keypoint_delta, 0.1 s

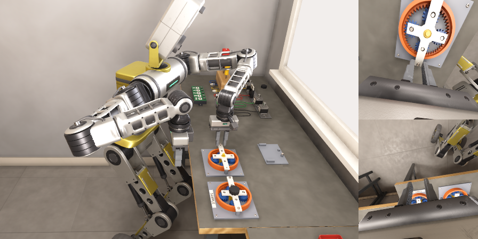R 18 611 778, 0 100 0, -11 0 99, 30. L 205 720 1038, 0 100 0, -100 0 -8, 20. Base. Camera 773, 2 51 86, 100 -4 0

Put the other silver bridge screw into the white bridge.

R500500500 L500495500 B500500500
